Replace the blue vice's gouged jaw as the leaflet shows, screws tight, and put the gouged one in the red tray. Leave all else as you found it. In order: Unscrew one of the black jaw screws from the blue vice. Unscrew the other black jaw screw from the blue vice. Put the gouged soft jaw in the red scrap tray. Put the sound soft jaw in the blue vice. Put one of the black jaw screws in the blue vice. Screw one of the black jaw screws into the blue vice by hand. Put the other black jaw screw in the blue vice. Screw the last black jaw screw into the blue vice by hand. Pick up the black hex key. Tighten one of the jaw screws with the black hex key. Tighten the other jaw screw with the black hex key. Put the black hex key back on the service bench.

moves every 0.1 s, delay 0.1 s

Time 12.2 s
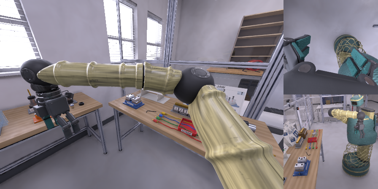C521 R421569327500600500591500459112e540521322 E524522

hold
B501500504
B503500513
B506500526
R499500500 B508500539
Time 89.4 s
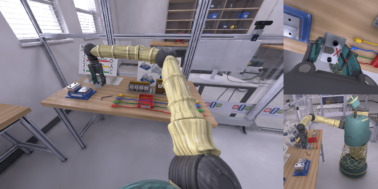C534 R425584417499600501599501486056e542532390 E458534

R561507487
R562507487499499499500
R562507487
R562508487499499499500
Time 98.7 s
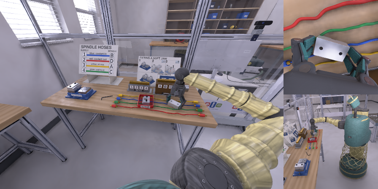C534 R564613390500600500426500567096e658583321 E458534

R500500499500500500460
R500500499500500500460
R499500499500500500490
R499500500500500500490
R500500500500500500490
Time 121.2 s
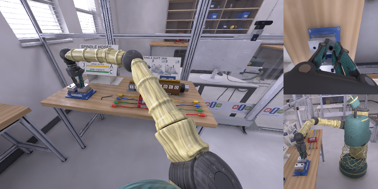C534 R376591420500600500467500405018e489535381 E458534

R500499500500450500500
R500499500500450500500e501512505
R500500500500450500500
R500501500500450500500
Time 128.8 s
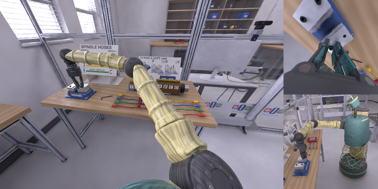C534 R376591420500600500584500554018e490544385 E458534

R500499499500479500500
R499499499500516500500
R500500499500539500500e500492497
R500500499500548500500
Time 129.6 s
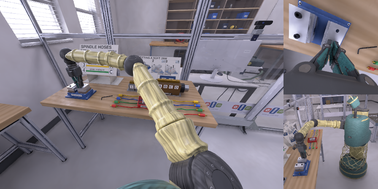C534 R376590420500600500596500471004e490540383 E458534

R500500499500551500500
R500500499500550500500
R500500499500550500500
R500500499500550500500
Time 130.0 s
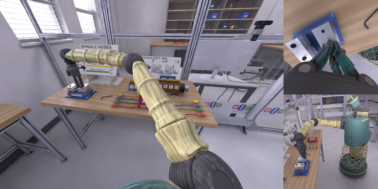C534 R376590420500600500547500412004e490537382 E458534

R500500499500550500500
R500500499500550500500
R500500500500551500500
R500500500500550500500
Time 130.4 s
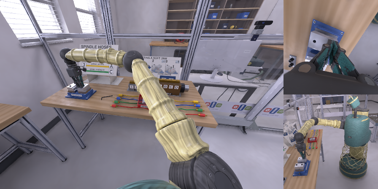C534 R376590420500600500472500404004e489534381 E458534

R500500500500550500500
R500500500500550500500
R500500500500551500500
R500500500500550499500
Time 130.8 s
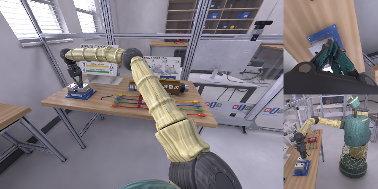C534 R376590421499600500413499451004e489530379 E458534

R500500500500551499500
R500500500501552500500
R500500500501552500500
R500500500500552500500e495487492
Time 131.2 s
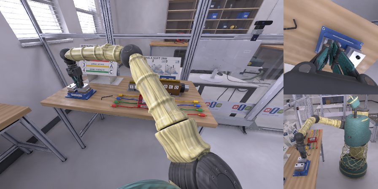C534 R376591420499600500404499528004e488526376 E458534

R500500500500553500500
R500500500500553499500
R500500500500552499500
R500500500501550500500
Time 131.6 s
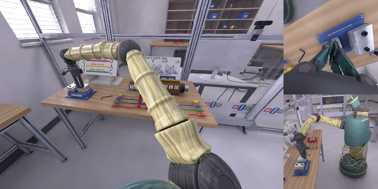C534 R376591420500600500454500589004e485521373 E458534

R500500500501546500512
R500500500500521499500
R500500500500484499500
R500500500500460500500
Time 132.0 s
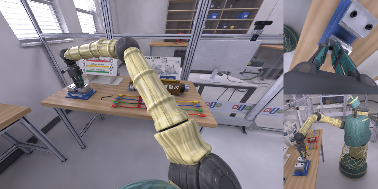C534 R376591420500600500479500598018e485519371 E458534

R501499500500451500500
R500499499500448500500
R499500499500447500500
R500500500500447500500
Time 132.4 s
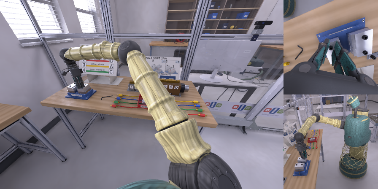C534 R376591420500600500416500555018e487524375 E458534

R500500500500447500500
R499500500500448500500
R500500499500449500500
R500500499499449500500
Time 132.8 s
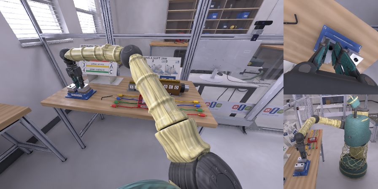C534 R376591420500600500403500478018e488528378 E458534

R500499500499450500500
R500500500500450500500
R500500499500449500500
R500499499500450500500
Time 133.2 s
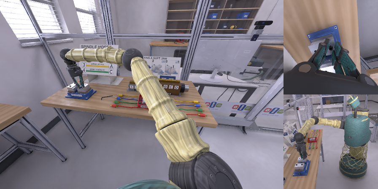C534 R376591420500600500446500416018e489533380 E458534

R500500500500450500500
R500500500500450500500
R499500500500450500500
R499500499500450500500
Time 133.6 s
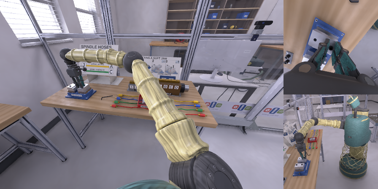C534 R376590420500600500521500402018e489536382 E458534

R500500499500449500500
R500499499500450500500
R500499500500450500500
R500500499500450500500
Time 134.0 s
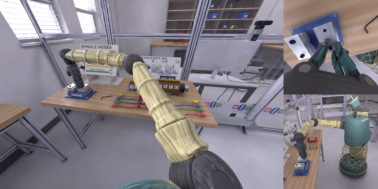C534 R376590420500600500584500445018e490539383 E458534

R500500500500450499500
R500500500500449499500
R499500499500450500500
R500499499500450500500
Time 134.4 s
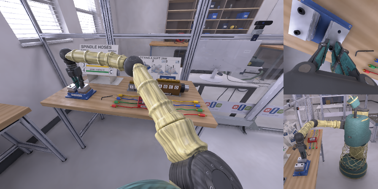C534 R376591420500600500598500519018e490542384 E458534

R500499500500451500500
R500500500500454500500
R500501500500468500500
R500500500500486500500
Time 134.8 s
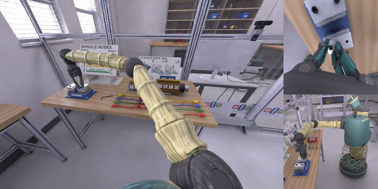C534 R376591420500600500567500575018e490544385 E458534

hold
hold
R500499499500519500482
R500499499500538500500
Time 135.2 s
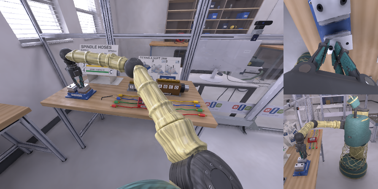C534 R376591420500600500573500568012e490544384 E458534

R500499499500546500500
R500499499500549500500e499491497
R500499500500550500500
R500499500500550500500
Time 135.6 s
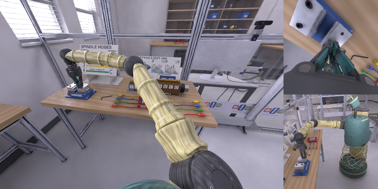C534 R376591421500600500600500501004e490541384 E458534

R500499499500551500500
R500499499500550500500
R500499499500550500500
R500499499500551500500
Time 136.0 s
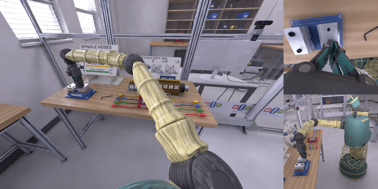C534 R376591420500600500572500430004e490538382 E458534

R500499499500550500500
R500499499500550499500
R500499499500550499500
R500499499500550500500
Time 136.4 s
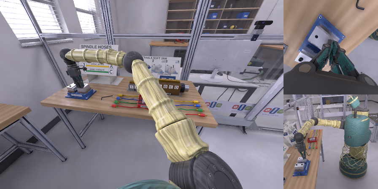C534 R376591420500600499503499400004e489535381 E458534

R500499500501551500500
R500499500501551500500
R500499500500550500500
R500499500500550500500
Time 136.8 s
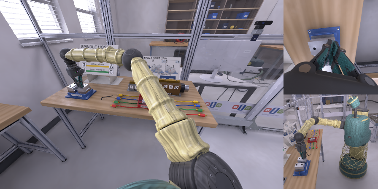C534 R376591421500600499432499427004e489531379 E458534

R500499500501550500500
R500499500501550500500
R500499500500551500500
R500499500500552500500
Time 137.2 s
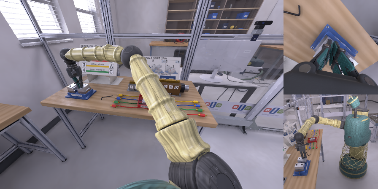C534 R376591420499600500400499496004e488527377 E458534

R500499500500552499500
R500499500500553499500e494488491
R500499500501553500500
R500499500501553500500
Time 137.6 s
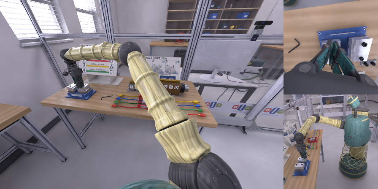C534 R376591420500600500428500570003e486522374 E458534

R500499500500552500500
R500499500500548500500
R500499500500538499512
R500499500500507499500
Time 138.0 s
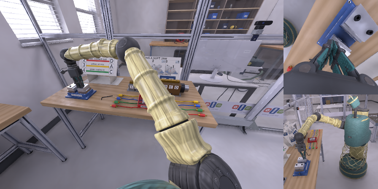C534 R376591420500600500491500600003e484518371 E458534

R500499500500473500500
R500500500500455500500
R500501500500449500500
R500500499500447500500
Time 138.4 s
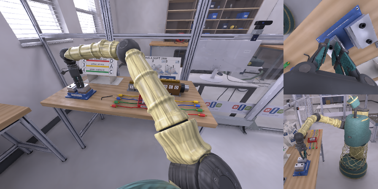C534 R376591421500600500438500579018e486522373 E458534

R500499499500447500500
R500500499500448500500
R499500500500448500500
R500500500500447500500
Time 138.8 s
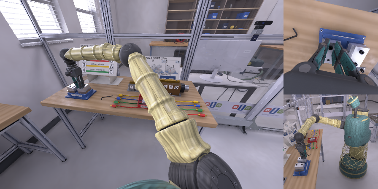C534 R376591420500600500400500509018e488527377 E458534

R501500499500449500500
R500500499500450500500
R499499500500450500500
R499500500500450500500
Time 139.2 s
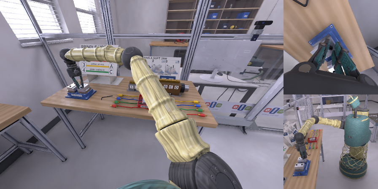C534 R376591420500600500423500436018e489531379 E458534

R500500500500450500500
R500499499499450500500
R500500499500450500500
R500501500500450500500
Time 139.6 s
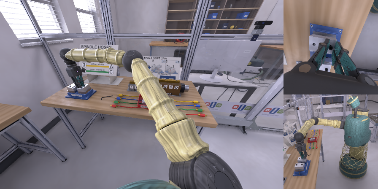C534 R376591420500600500490500400018e490535381 E458534

R500499500500450500500
R500499499500450500500
R500500499500449499500
R500500500500450499500
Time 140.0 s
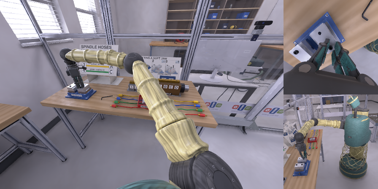C534 R376591420500600500563500422018e490538382 E458534

R499500500500450500500
R500499499500450500500
R500500499500450500500
R500500499500450500500
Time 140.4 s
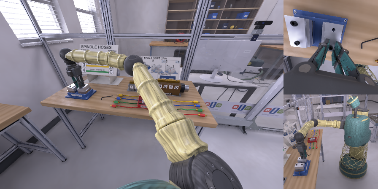C534 R376591420500600500599500488018e490541384 E458534

R500500500500449500500
R500499500500450500500
R500500500500453500500
R500500500500462499482
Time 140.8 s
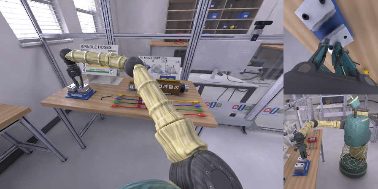C534 R376591420500600500580500560018e490543385 E458534

R500500500500494499500
R499500499500527500500
R499500499500544500500e499479492
R500500499500549500500e498471489
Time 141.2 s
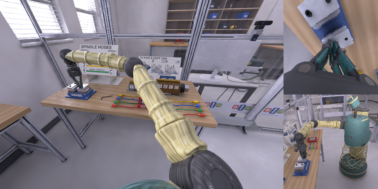C534 R376591420500600500592500539004e489540383 E458534

R500500499501550500500
R500500500500550500500
R500500500500550500500
R500500500500550500500
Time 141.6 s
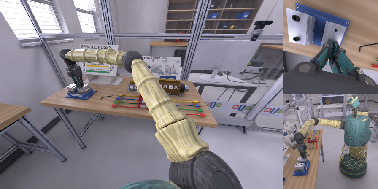C534 R376591420500600500593500464004e489534381 E458534

R500500499500550500500
R500500500500550500500
R500500500500549500500
R500500500501547500500e497488494
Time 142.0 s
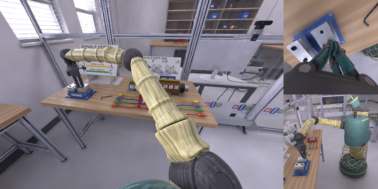C534 R376591421500600499542500409004e489531379 E458534

R500500500501544499500
R500500500500529499500
R500500500500510500500
hold
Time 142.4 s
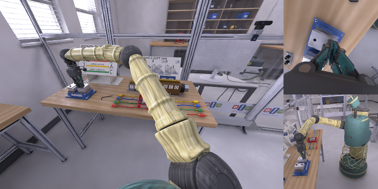C534 R376591420500600500499500400004e488528377 E458534

hold
R500500500500518500500
R500500500500536500500
R500500500500545500500
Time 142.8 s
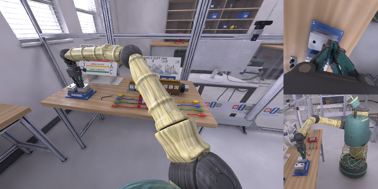C534 R376591421500600499473499404003e487527377 E458534

R500500500501549500500
R500500500501551500500
R500500500500552500500
R500500500500552500500e494487490
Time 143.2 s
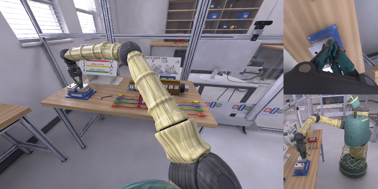C534 R376591420499600500413499451003e486522374 E458534

R500500500500552499500
R500500500501551499500
R500500500501552500500
R500500500500544500500
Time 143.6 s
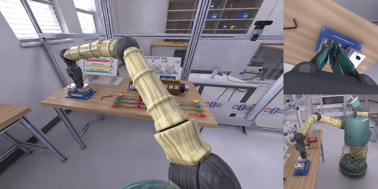C534 R376591420499600500404499527005e484517370 E458534

R500500500500479499500
hold
hold
hold
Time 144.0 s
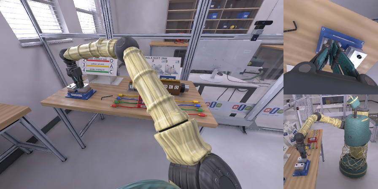C534 R376591420500600500400500510004e484519370 E458534

hold
R500499500500500500512
hold
hold
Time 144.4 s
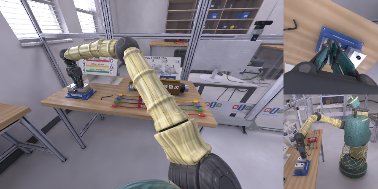C534 R376591420500600500400500509018e484519371 E458534

hold
R500498499
R500495499
R502490499500499501500
R505486499500496501500
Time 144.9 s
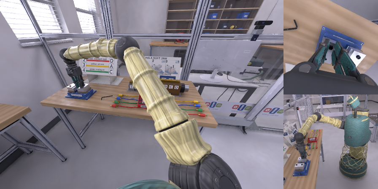C534 R376589420500600500400500509018e485518370 E458534

R514484499500491500500
R525486498500485500500
R537490497499477500500
R548494497499470500500
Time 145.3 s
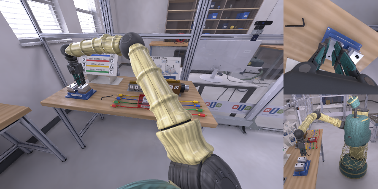C534 R384583420499600500400499491018e498513373 E458534

R555500497500466499500e559491513
R559502496500464499500e562496513
R560502495499462499503e565502513
R561503496499461500500e564507512
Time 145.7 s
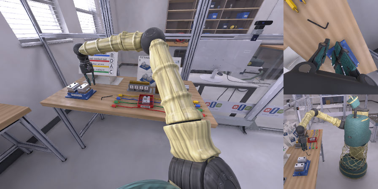C534 R409583418500600501419500442018e525511379 E458534

R561504496499461499500
R561504496499462499500
R560503495499462499500
R560503496499462499500
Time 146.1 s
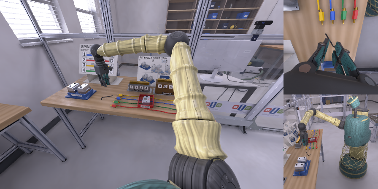C534 R436585416499600500465500406021e554517382 E458534

R560503496499462499500
R561503496499462499500
R561504496499462499500
R560504496500462499500
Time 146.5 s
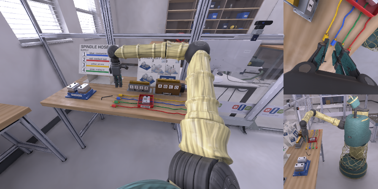C534 R463586415499600500523500403021e582528381 E458534

R560504495500462499500
R560503495499462498500
R559504496499462498500
R557505496500463499500
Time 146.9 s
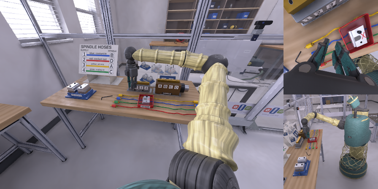C534 R489588413500600500573500432021e606545375 E458534

R550506497500468499500
R539506497499474498500
R526505498499481498500
R515504498500488499500
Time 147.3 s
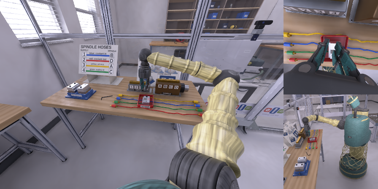C534 R509591411499600500596501471021e619560369 E458534

R507503499500494499500
hold
hold
hold
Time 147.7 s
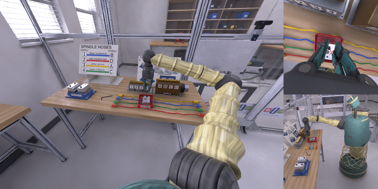C534 R512592411500600500598500479021e621562368 E458534

hold
R499502497
R499504494
R499508491
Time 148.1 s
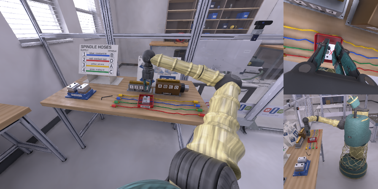C534 R512593411500600500598500479021e621562368 E458534

R498512489
R497516489
R497517490
R498516493
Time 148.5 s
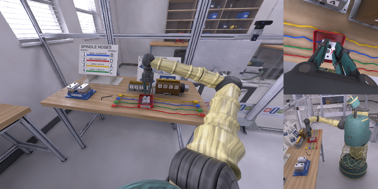C534 R511599406500600500598500479021e622565368 E458534

R499513497
R500508498
R500505499
hold
